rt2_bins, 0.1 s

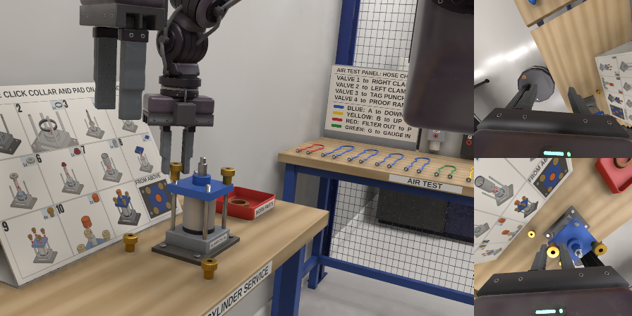R 515 -31 147, 0 0 -100, -63 -78 0, 23. L 378 276 292, 0 0 -100, 88 -48 0, 62. Base. Camera 27 678 358, 45 -87 -21, -88 -48 8

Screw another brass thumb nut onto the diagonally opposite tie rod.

0 128 128 128 128 128 94 255 128 128 128 128 128 128 112 128 128 128
